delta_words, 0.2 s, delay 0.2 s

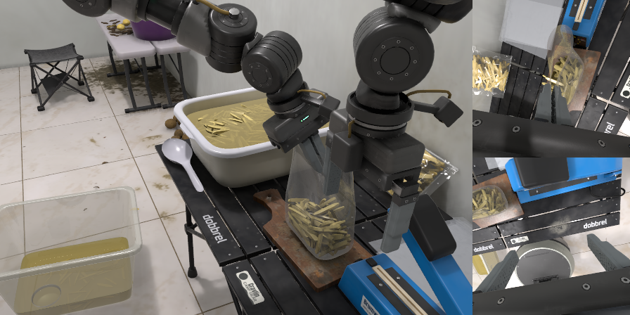R 156 343 431, 0 100 0, 40 0 -92, 110. L 150 410 650, 45 89 3, -80 42 -43, 3. Camera 612, 0 52 85, 100 -1 0

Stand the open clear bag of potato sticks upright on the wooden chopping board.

R right 0 L down 12 near 1 tipaway 0 open 2
